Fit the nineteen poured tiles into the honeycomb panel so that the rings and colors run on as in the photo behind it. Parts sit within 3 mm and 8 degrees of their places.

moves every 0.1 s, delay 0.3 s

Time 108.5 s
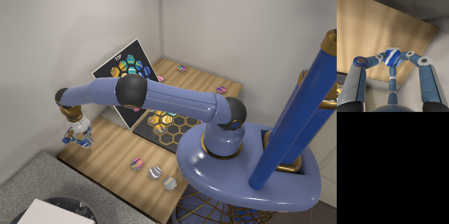C547 R415704403499600500424500565034t500476647i523513647m478513647e481601370

R565500525500479499500
R564500526500477499500
R563499527501475499500
R563499528501473499500
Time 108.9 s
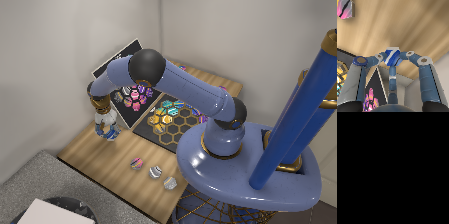C547 R442704412499600499411499545034t500476647i523513647m478513647e492585376

R562499529500471499500
R562500531500470499500
R561500532500468499500
R561500533500465499500
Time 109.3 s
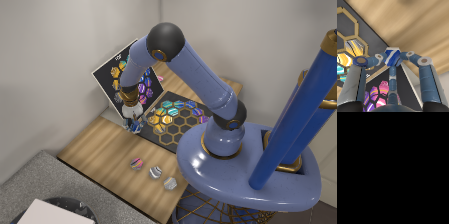C547 R468704422499600500401499510034t500476647i523513647m478513647e504575388

R560500534500463500500
R558500535501463500500
R554499534501464500500
R548500531501467499500
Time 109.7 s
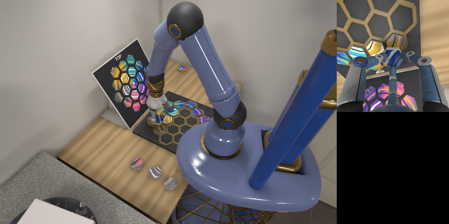C547 R494704435500600499407499464034t500476647i523513647m478513647e517570402

R538504525500473499500
R527508518500480499500
R517509512501487499500
R510508507501493500500
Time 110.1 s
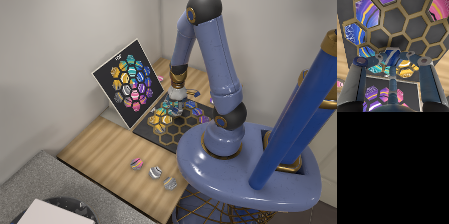C547 R515704448499600500435499424034t500476647i523513647m478513647e528570413

R504506503
R501504501
R500502500
R500502500
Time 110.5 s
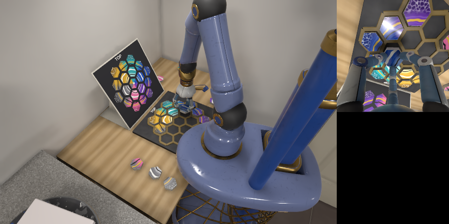C547 R522708452500600500449500414034t500476647i523513647m478513647e530572418

hold
hold
hold
R500505499501499500500
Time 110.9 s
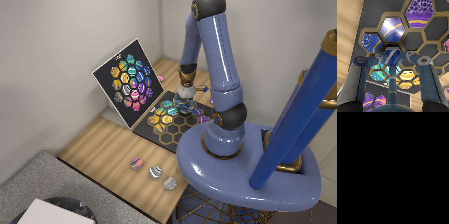C547 R522709452500600500449500414034t500476647i523513647m478513647e530572419

R500511499502499500500
R500512499
R500509500
R500507500
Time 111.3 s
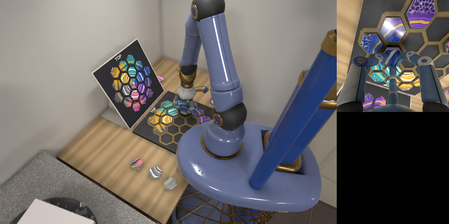C547 R522712452500600501450501414034t500476647i523513647m478513647e529573421

R500505500
R500504500t500507497i489494495m510494495
Rt500499499i497498498m502498498
Rt500494500i503501500m497502500
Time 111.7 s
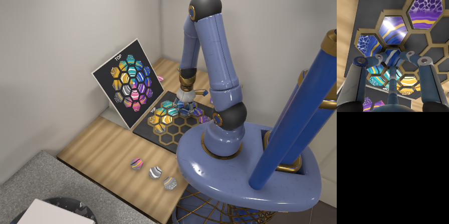C547 R522714452500600502449501414034t500476647i523513647m478513647e528575424

R500500500t500493500i504502500m496503500
R501496500t500493501i504503501m495503501
R501492501m497502500
R500488504499500500500t500499500i501501500e499494489
R500486509t500501500e499495490
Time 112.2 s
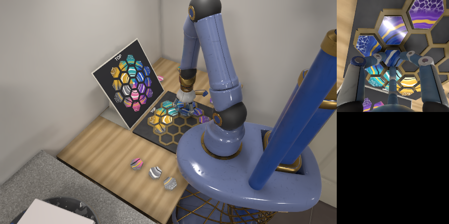C547 R522714452500600502449501414041t500471646i525514646m476514646e528575423

R500486521499500500500
R500488534t500498500i502501500m498501500
R498494548t500498500
R494498558
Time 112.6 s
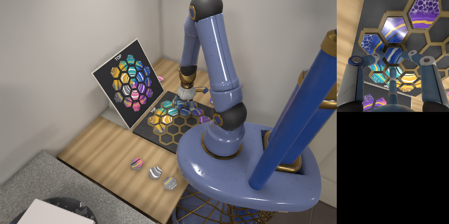C547 R522709455500600501450501414045t500469647i526515647m474515646e529573420

R489500564
R483500565
R476500562501501500500
R469500560
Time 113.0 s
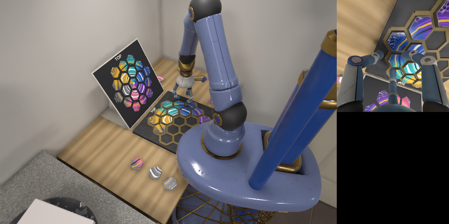C547 R521707475500600500450500414049t500468647i528516647m472516646e527580430

R463500557
R458501553e479541524
R455501546e479543521
R455502539e482544519
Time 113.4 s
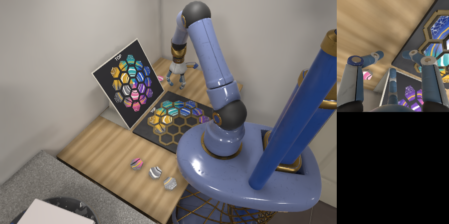C547 R511707501501600499449500414049t500468647i528516647m472516646e521594442

R462507530e486543516
R470513521501501501500
R480513512
R489509506
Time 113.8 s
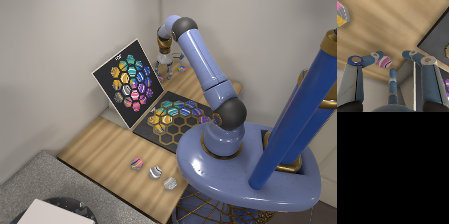C547 R493707520501600499449500414049t500468647i528516647m472516646e513612450

R495505503
hold
hold
hold
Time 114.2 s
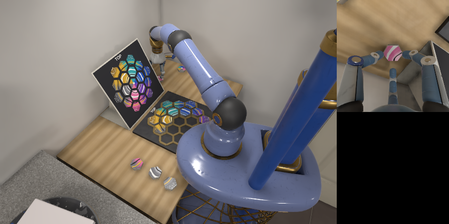C547 R486712525501600500448500414049t500468647i528516647m472516646e512621453

R500506499
R501513498500500501500
R501514498
R501511499
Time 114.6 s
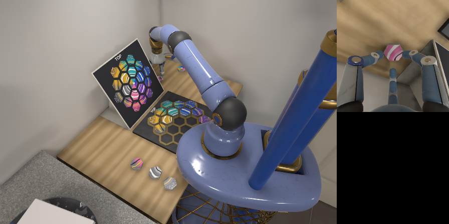C547 R486712525500600500448500414049t500468647i528516647m472516646e512621453

R501507500
R501505500t500503500i497498500m502499500
Rt500509500i493496500m507496500
Rt500512500i489494500m510494500
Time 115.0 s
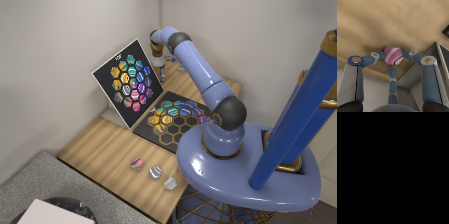C547 R486718524500600500448500414049t500468647i528516647m472516646e512623453

Rt500499500i501500500m510494501
Rt500503498i496497498m501499499
Rt500509497i489493495m508495496
Rt500512497i487493496m508495496
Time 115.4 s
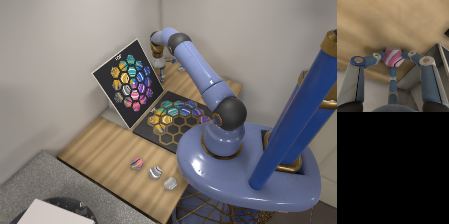C547 R487718524500600500448500414038t500474648i525515648m477513647e512623453

R500501500t500510498i487492496m510495496
R500499500t500510497i486491495m511494495
R500495500t500511496i485490494m513493494
R500490500i484490493m514493494
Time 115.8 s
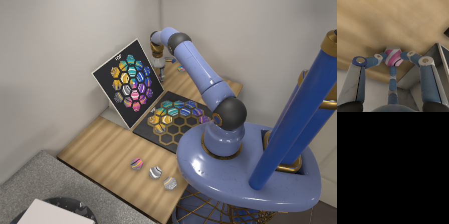C547 R486718524500600500448500414034t500477646i523514647m479512647e512623453

R502483498500501500500t500508497i488492495m510495496
R505480496
R512481491500501500500
R519482485500502500500
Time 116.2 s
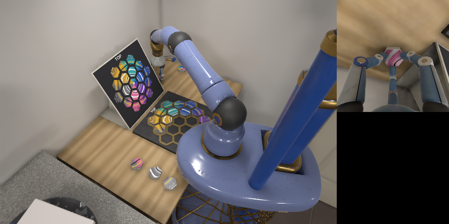C547 R487714524500600500448500415034t500477647i523514647m479512647e512620453

R527476476500503500500t500509496i487492494
R532469469499503500500t500510496i485491494m512494495
R531477462499502499500t500511496i484490493m513493494
R525491457499502499500t500512495i483490492m514492493
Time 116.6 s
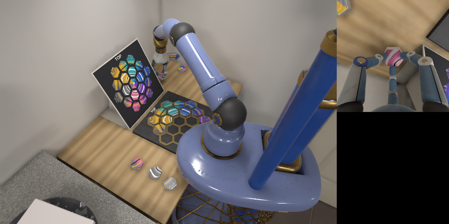C547 R494706518499600501445500416034t500477647i523514647m479512647e515606448

R512499450e502468472
R501500445e497472469
R487500441
R477500439499499499500
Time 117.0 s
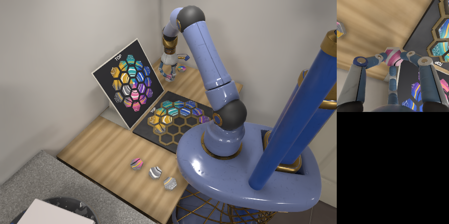C547 R504700500499600501443500418034t500477647i523514647m479512647e520588436

R469499439
R465500440499498499500
R463500444499497499500
R463500447499497500500t500510496i486491494m512493495
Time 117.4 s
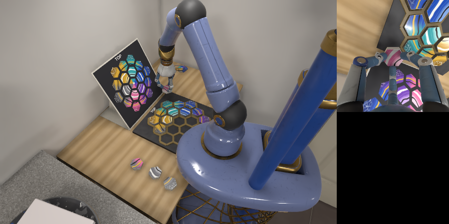C547 R495700476499600501443500417034t500477647i523514647m479512647e517579422

R467499452499498500500t500509496i487492494m511494495
R471500459
R478501470499499500500t500508497i488492495m510495496
R484502479
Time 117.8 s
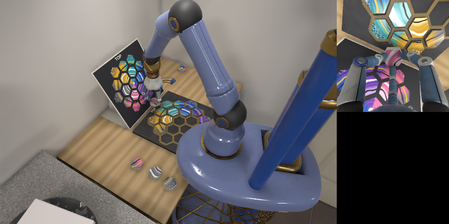C547 R480700454500600501446500416034t500477647i523514647m479512647e512576410

R491504488500499500500e493502493
R495505493500499500500e494502496
Re496502499
hold
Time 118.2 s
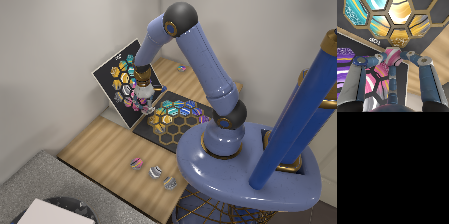C547 R473701444500600500447500415034t500477647i523514647m479512647e509576405

R500500500
hold
hold
hold
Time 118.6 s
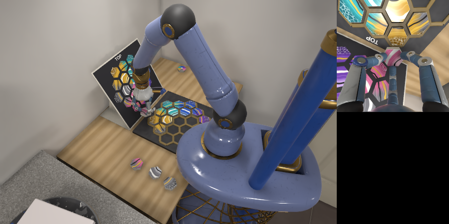C547 R472702443500600500448500415034t500477647i523514647m479512647e508576405

B499499500
R500500500 B495495500
B489490500
B483485500
B479481500
B474476500
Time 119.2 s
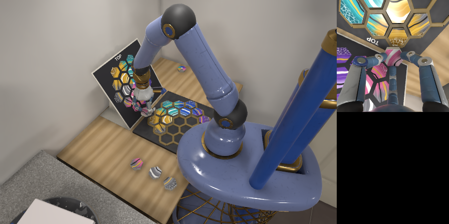C547 R474702444500600500448500415034t500477647i523514647m479512647e510576407

B469472500
B465469500
B463467500
B462465500
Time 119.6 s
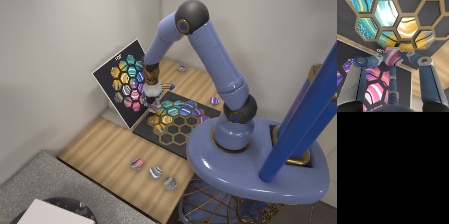C547 R486702452500600500448500415034t500477647i523514647m479512647e522576414

B461464500
B462465500
B463467500
B465469500
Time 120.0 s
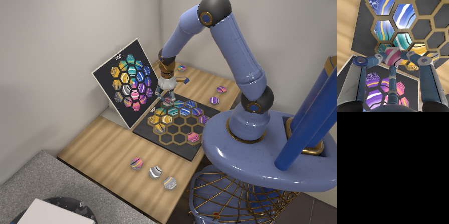C547 R504702464500600500448500415034t500477647i523514647m479512647e540576426

B468471500
B472474500
B477479500
B482484500
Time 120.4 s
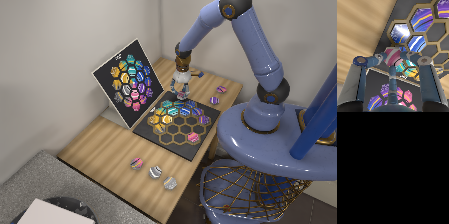C547 R521702474500600500448500415034t500477647i523514647m479512647e557576436

B487489500
B493494500
hold
hold
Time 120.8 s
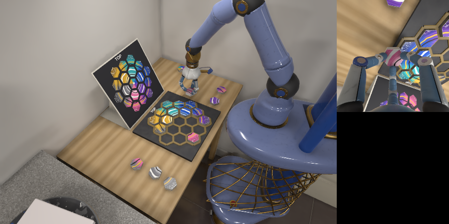C547 R530702480500600500448500415034t500477647i523514647m479512647e566576442

hold
hold
hold
R500496500
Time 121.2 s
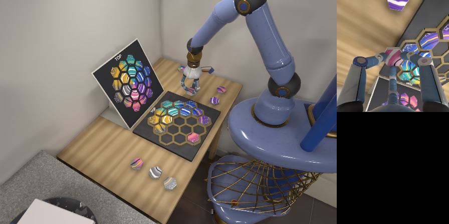C547 R531702480500600500448500415034t500477647i523514647m479512647e566576442

R500478498500502500500
R499463494500506500500
R498470487500514500500t500509496i487492494m511494495
R497488480500522499500t500510496i485491494m512493495
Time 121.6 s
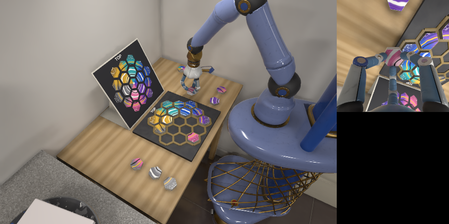C547 R531699480500600500447500415034t500477647i523514647m479512647e568575440

R495499472499531499500t500511496i484490493m513493494
R495500464499539499500t500512495i483490492m514492493
R494500458500545499500
R493500456500549499500
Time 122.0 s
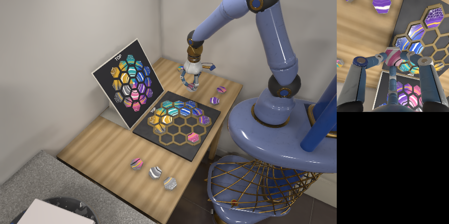C547 R529691472500600500424500435034t500477647i523514647m479512647e572571433

R493500455500550500500
R493499455500550500500e502498470
R494500455500549499500e501500469
R493500456500549499500
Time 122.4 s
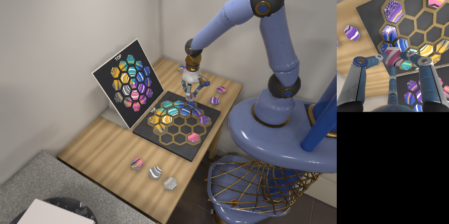C547 R526691454500600500400500497034t500477647i523514647m479512647e573569422

R494500459500546500500
R495504463500541500500
R496529471499532500500
R496552479499524500500
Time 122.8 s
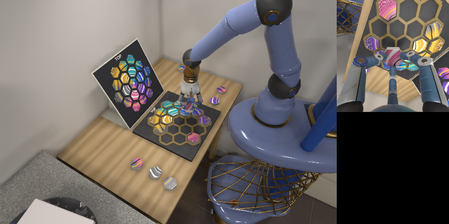C547 R523691436500600501421500561034t500477647i523514647m479512647e573569410

R498545488500515500500
R500522494500508501500
R501508498
R500505499499501501500t500510496i486491494m512494495
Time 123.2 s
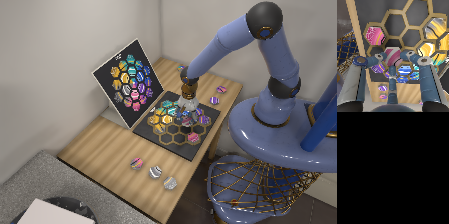C547 R521706426501600500449500586034t500477647i523514647m479512647e563577402

R499503500t500508497i488492495m510495496
R500501500
hold
hold
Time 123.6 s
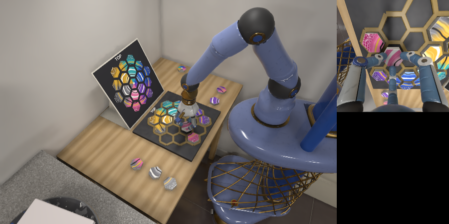C547 R521709425500600500451500587034t500476647i523514647m479512647e561578403

R499506501501500501500
R498511502
R498512502501500501500
R499509501
R501507500
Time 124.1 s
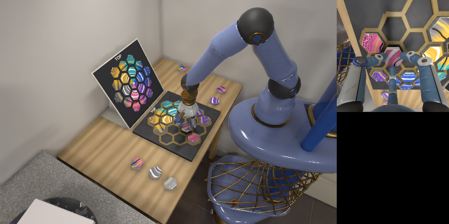C547 R521711425499600501451499587034t500476647i523514647m479512647e559580403

R501506500
R500504500t500505498i491494496m507497497
Rt500499499i498498498m501500499
Rt500494500i502501499m496503500
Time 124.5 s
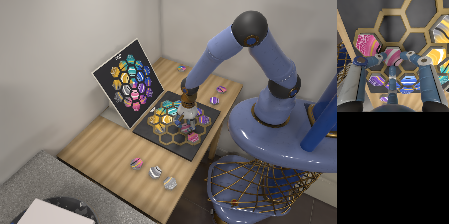C547 R521714426498600501451498587034t500476647i523514647m478512647e557581404

R500501500t500494500i503501499
R500497500t500493501i503502500m495504501
R500493500t500494501
R502488502499499499500t500498500m499501500
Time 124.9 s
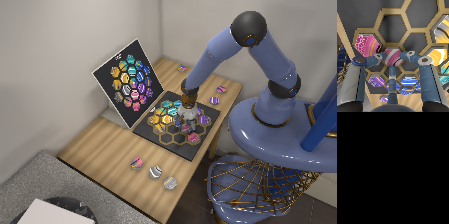C547 R521715426498600501451498587036t500475646i523514646m478512646e557581404

R505486506499499498500t500501500i500500501
R510486514499499499500
R517488523500498499500t500499500i502501500m498501500
R524493533500497500500t500498500
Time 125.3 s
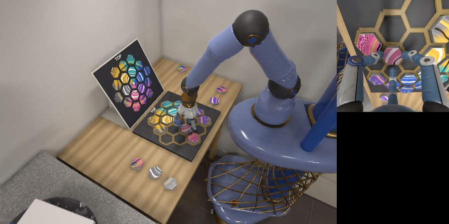C547 R521711426499600500450499587045t500469646i526515646m474515647e560579404

R531497541500497500500
R536499548500496500500e506493530
R537500550500496499500e506495532
R538500551500496499500e508496535
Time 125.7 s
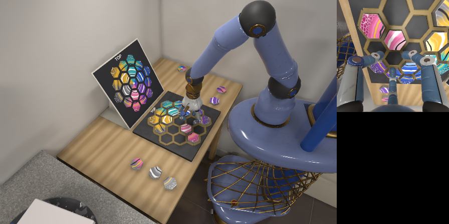C547 R531707439500600500447500585048t500468646i528516646m472516647e564574413

R538500552501496500500
R539500551501496500500
R539500551501496499500
R538500552500496499500
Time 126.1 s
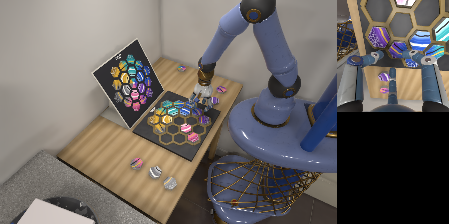C547 R545707458500600499443501582049t500468646i528516646m472516647e568572428

R537500551500496500500
R535500547501496500500
R532502542501496500500
R525508533
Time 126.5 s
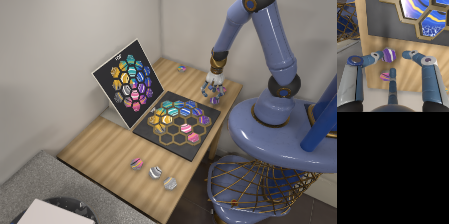C547 R562707479500600499438501579049t500468646i528516646m472516647e573573444

R518513525501498499500
R510512515
R505508507
R502504503
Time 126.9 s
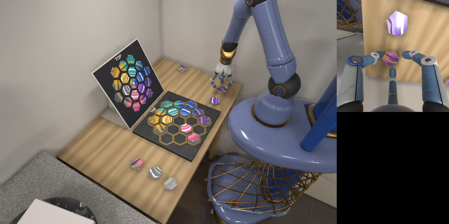C547 R575709495500600499435500576049t500468646i528516646m472516647e576577455

R501502501
hold
hold
hold
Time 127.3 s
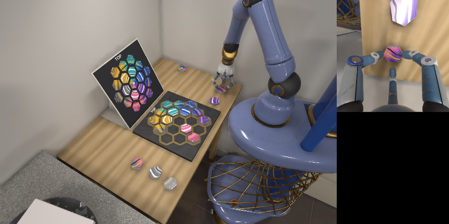C547 R577712498501600500434500575049t500468646i528516646m472516647e576578458

R499505501500500501500
R499511502
R500513502
R500511501
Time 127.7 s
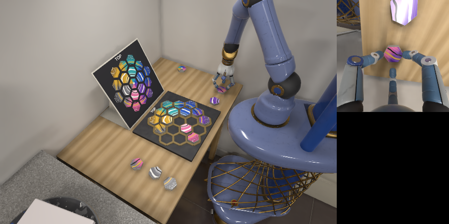C547 R577713498500600500434500575049t500468646i528516646m472516647e576579459

R500507500
R500505500t500502500i498499500m502499500
Rt500508500i493496500m507496500
Rt500512500i490494500m510494500
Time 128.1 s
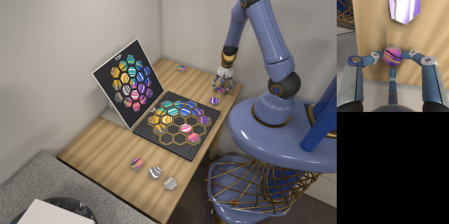C547 R577718499500600500434500575049t500468646i528516646m472516647e576582463

Rt500498500i493496500m511494500
Rt500502498i497498498m504498498
Rt500507497i491495496m510494495
Rt500511497i489495495m510494495
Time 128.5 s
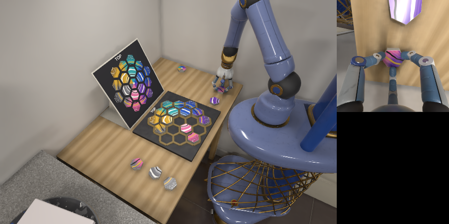C547 R577718499500600500434500575036t500475647i523513647m477513648e576582463

R500500499t500509498i488494496m511494496
R500498500t500509497i487493495m512493495
R500494500t500510497i486492495m513492495
R500489499t500511496i485492494m514492494
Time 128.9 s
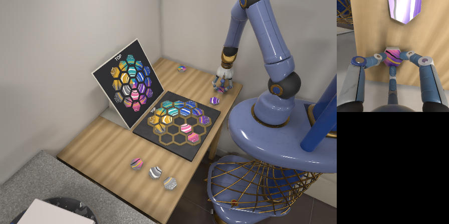C547 R577718499500600500434500575034t500476646i523513646m478512646e576582463

R499484496500502500500t500512496i484492493m515492493
R496480492499504500500
R491479484499508500500
R486480474500513500500
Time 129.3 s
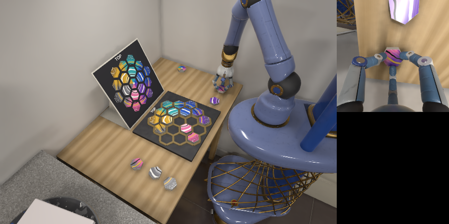C547 R576714498500600500434500576034t500476646i523513647m479512647e576579460

R480484461500519499500e492486459
R474488451499524499500e490488455
R470493444499527499500
R469497441500529500500
